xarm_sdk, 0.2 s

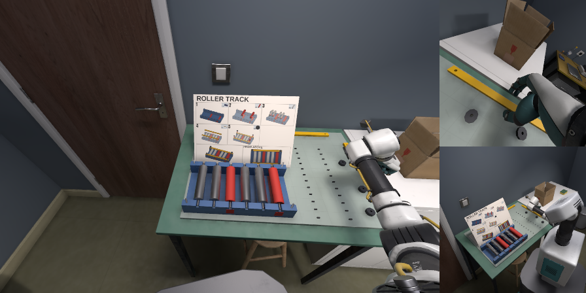R 401 -701 71, 17 -3 -98, -17 -99 0, 42, tips 15 18 124, 24 75 125, 6 75 125, -10 40 66, -21 39 59. Base. Camera 71 -23 653, 69 -14 -71, -20 -98 0
arm.set_servo_cartesian([401.0, -700.6, 71.4, -179.9, -10.1, -9.8])
arm.set_gripper_position(368)
arm.move_thumb(15.1, 18.4, 124.5)
arm.move_index(23.8, 74.7, 125.4)
arm.move_middle(6.3, 75.1, 124.9)
arm.move_ring(-9.9, 40.2, 65.9)
arm.move_little(-21.2, 39.5, 59.4)
base.move(0.0, 0.0, 0.0)

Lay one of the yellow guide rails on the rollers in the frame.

arm.set_servo_cartesian([398.4, -709.1, 56.0, -179.6, -11.5, -14.4])
arm.move_thumb(15.0, 18.5, 124.0)
arm.move_index(23.7, 74.9, 125.5)
arm.move_middle(6.3, 75.7, 124.9)
arm.move_ring(-10.0, 40.0, 65.5)
arm.move_little(-21.7, 39.7, 58.9)
